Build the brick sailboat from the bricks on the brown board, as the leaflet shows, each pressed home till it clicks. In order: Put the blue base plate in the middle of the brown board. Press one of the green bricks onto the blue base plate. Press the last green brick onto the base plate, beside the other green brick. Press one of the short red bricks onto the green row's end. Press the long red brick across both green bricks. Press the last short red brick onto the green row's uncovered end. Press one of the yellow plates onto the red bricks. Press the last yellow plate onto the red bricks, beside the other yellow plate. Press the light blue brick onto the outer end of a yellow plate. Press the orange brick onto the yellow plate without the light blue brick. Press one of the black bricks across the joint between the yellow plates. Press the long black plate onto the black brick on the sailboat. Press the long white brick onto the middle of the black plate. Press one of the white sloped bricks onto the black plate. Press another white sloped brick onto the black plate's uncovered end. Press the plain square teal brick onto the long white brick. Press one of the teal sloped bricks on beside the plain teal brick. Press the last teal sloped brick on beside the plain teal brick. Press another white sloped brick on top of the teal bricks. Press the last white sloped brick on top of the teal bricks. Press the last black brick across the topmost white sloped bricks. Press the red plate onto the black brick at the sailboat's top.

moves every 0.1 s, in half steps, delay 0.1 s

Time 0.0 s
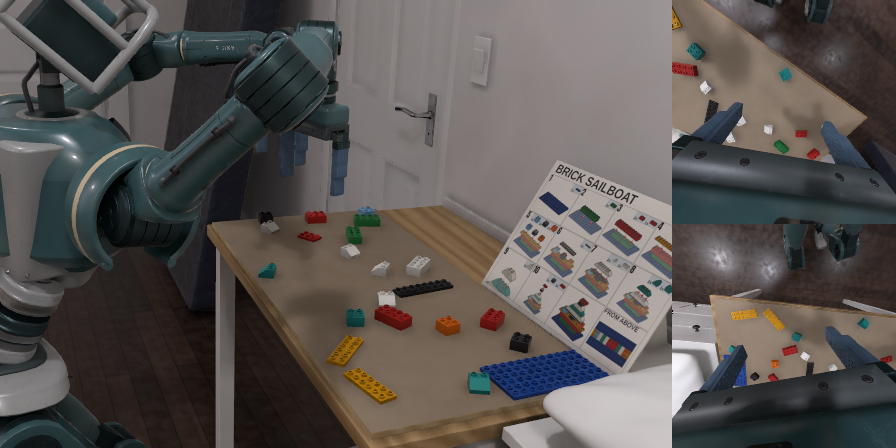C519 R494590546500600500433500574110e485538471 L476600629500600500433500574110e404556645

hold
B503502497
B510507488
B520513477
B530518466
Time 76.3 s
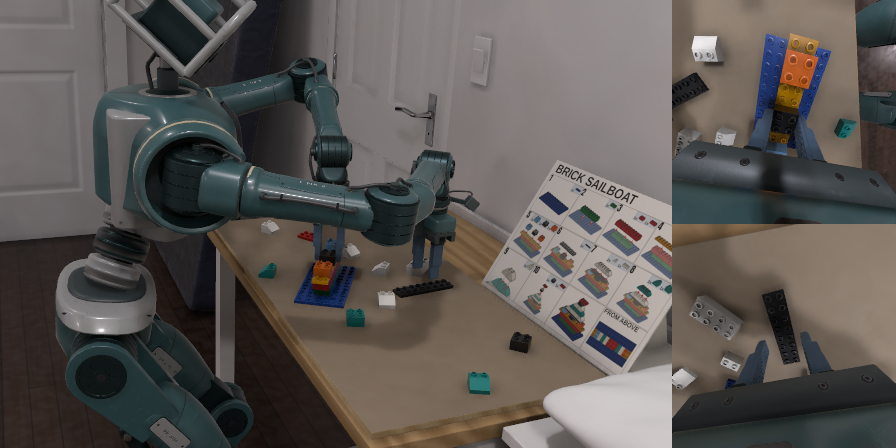C519 R551653613500600500548500412046e525598542 L503647614500600500401500515030e488570684

R502506500 L500522502
R500528500 L500512502
R500548500500498502494 L500502502
R500544500 L500500502
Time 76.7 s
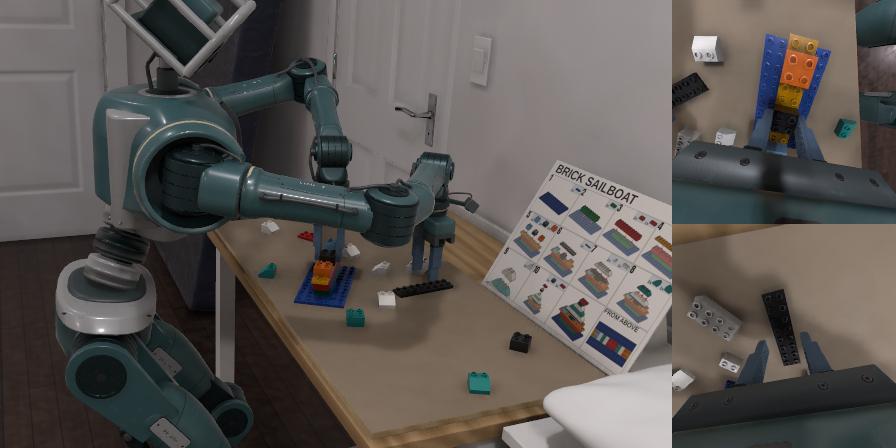C519 R551655613500600500548500412046e525600542 L503647614500600500401500515030e488570684

R500528500
R500512500
hold
hold
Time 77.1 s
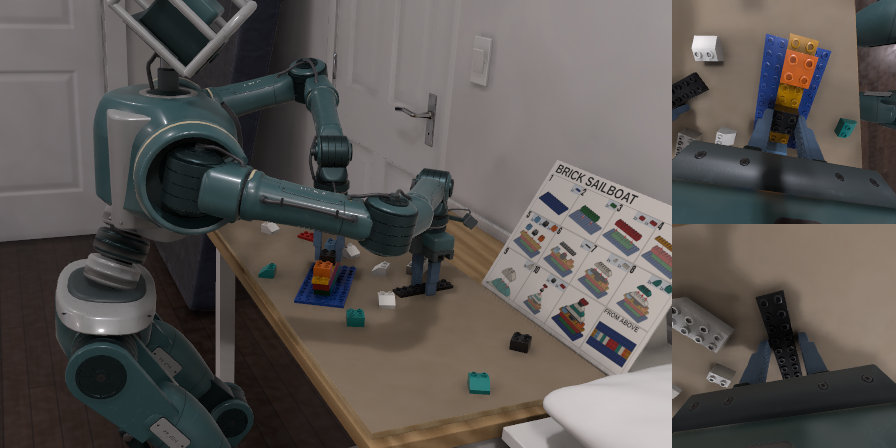C519 R551662613499600500549500413040e524603543 L503647614500600500401500515030e488570684

R500500500500500500481 L500500500500500500515
hold
hold
hold
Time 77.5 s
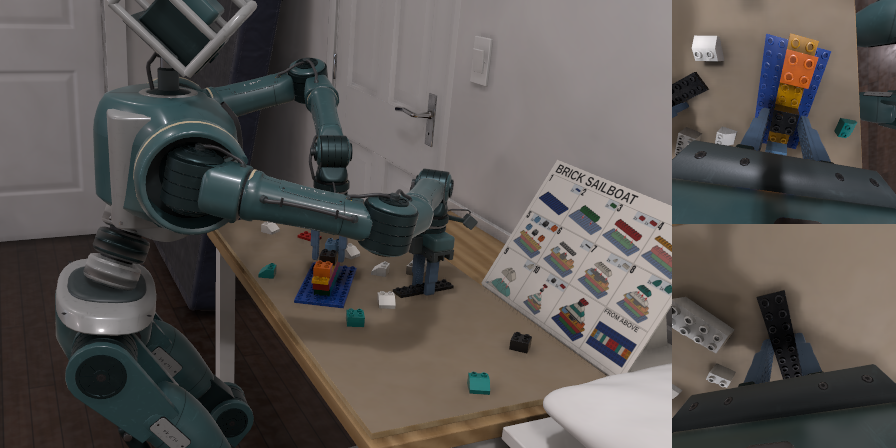C519 R551662613499600500549500413031e524603543 L503647614500600500401500515045e488570684

L500496500
L500474500
L497452504500498500500e488468504
L485454524500492500500
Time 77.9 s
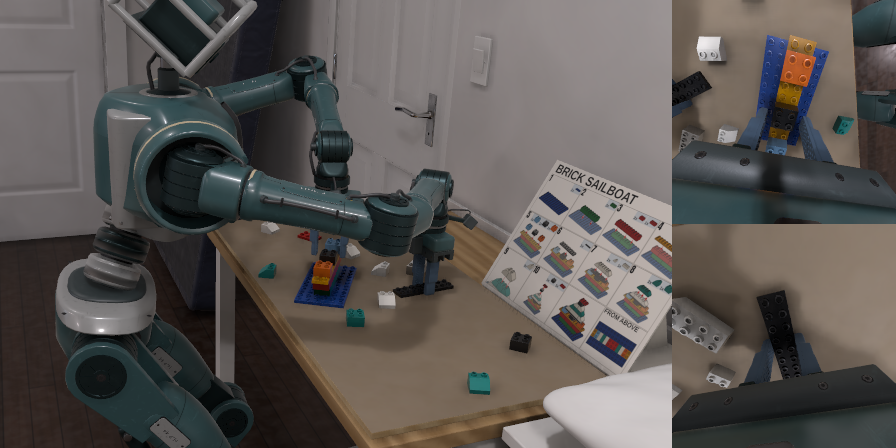C519 R551662613499600500549500413031e524603543 L503643614500600500401500515045e487569684

R500496500 L472466550500484500500
R500468502 L465476575500474500500
R496436501500498500500 L470482595500466500500
R482436500500490498500 L483492603500464502500
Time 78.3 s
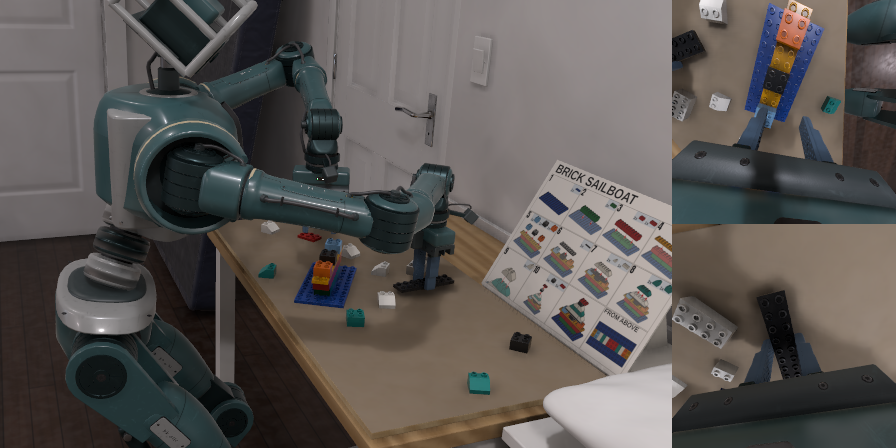C519 R551657613499600500549501413031e524601543 L497636627501600500400501500045e480563695

R464454499500480500500 L498502605500464502500
R449464499498472500500 L510510606500464500500e431512572
R439466500498468500500 L518516605502464500500e433514561
R436468500500464500500 L524520606502464500500e438522552
